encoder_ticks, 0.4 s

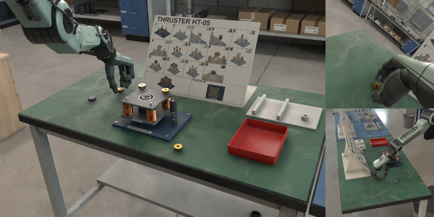R joints -39 31 43 -22 -41 37, 628 401 28, 0 0 -100, 97 25 0, 35, tips 20 29 148, 31 83 150, 8 83 150, -13 48 79. Torso joints 824. Base. Camera -84 -589 565, 61 64 -47, 71 -71 -5
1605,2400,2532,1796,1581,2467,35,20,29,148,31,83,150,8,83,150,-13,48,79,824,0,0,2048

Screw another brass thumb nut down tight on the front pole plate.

1604,2421,2472,1776,1618,2493,13,20,38,148,31,73,150,8,72,150,-13,48,79,824,0,0,2048
